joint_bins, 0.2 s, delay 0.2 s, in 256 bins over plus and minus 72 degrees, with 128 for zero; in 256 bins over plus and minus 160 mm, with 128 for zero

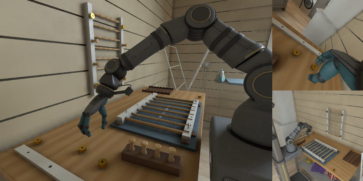R joints 18 44 37 91 13 36 -75, 517 181 74, -1 -2 -100, 28 96 -2, 41, tips 13 12 105, 18 66 105, 4 66 105. Torso joints 575. Base. Camera 216 474 309, 45 -86 -24, -89 -46 0

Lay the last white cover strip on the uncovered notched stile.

115 137 126 116 124 129 131 128 128 128 128 128 128 128 128 128 128 128 128 128 128
